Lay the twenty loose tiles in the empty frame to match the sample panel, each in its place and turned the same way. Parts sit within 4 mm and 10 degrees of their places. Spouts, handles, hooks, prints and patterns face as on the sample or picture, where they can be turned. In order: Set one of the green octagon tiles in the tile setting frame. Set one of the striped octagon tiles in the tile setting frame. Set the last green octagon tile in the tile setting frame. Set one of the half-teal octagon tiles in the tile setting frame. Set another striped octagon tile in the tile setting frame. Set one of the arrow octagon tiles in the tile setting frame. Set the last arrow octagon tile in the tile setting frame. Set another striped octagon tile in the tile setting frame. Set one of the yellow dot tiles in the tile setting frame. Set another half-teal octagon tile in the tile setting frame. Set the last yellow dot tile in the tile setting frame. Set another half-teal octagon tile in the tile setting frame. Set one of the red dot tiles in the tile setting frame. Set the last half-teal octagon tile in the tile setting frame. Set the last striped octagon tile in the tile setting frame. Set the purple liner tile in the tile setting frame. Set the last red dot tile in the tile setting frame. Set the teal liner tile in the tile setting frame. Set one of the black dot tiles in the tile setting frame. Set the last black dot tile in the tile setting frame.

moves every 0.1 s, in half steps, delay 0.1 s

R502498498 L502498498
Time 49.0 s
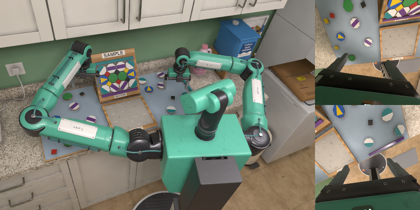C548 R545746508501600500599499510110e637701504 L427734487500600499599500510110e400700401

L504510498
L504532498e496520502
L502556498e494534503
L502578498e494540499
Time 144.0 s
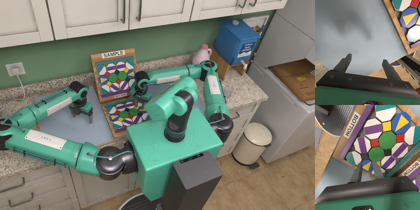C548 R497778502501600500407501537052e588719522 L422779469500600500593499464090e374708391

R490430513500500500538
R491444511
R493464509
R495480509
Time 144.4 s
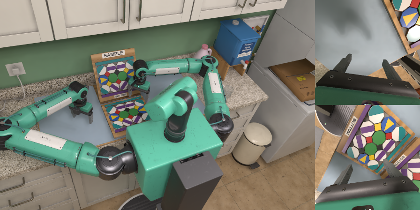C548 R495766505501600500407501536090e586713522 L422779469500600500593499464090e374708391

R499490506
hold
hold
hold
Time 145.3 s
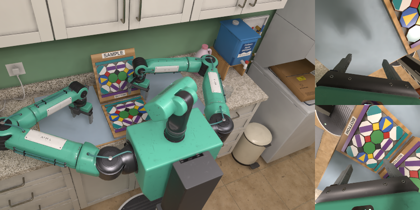C548 R494765506501600500407501537090e585713522 L422779469500600500593499464090e374708391

done
